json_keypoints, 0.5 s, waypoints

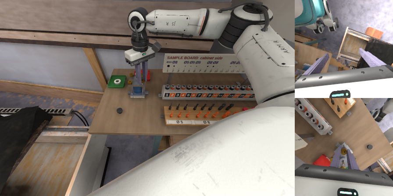R 523 -194 145, 0 0 -100, -21 98 0, 24. L 318 305 344, 0 0 -100, 0 100 0, 128. Base. Head -26 50. Camera 139 -34 489, 57 -29 -77, -45 -90 0
{"right": {"points": [523.5, -193.9, 264.6, 528.1, -215.7, 144.6, 518.6, -172.3, 144.6]}, "left": {"points": [318.2, 305.1, 464.5, 318.1, 379.0, 344.4, 318.3, 231.0, 344.5]}, "base": [0.0, 0.0, 0.000], "head": [-0.462, 0.874]}

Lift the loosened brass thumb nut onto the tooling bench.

{"right": {"points": [511.9, -177.3, 294.6, 512.0, -187.2, 174.6, 512.0, -167.2, 174.6]}, "left": {"points": [318.0, 305.2, 464.6, 317.9, 379.1, 344.5, 318.1, 231.1, 344.6]}, "base": [0.1, 0.0, 0.000]}
